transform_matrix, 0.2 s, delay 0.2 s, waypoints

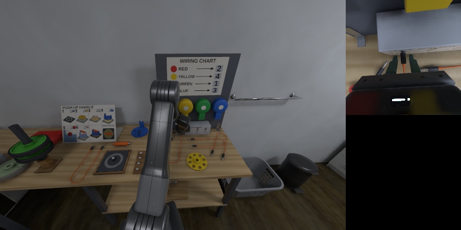R 592 -348 849, 48 -14 -87, -29 -96 0, 31. Base. Camera -84 -32 1484, 80 -29 -53, -34 -94 0
matrix: 0.832 -0.286 0.476 0.592 -0.250 -0.958 -0.139 -0.348 0.495 -0.004 -0.869 0.849; gripper: 0.031
base: 0.000 0.000 0.000

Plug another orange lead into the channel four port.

matrix: 0.854 -0.193 0.484 0.570 -0.166 -0.981 -0.099 -0.352 0.494 0.004 -0.870 0.885
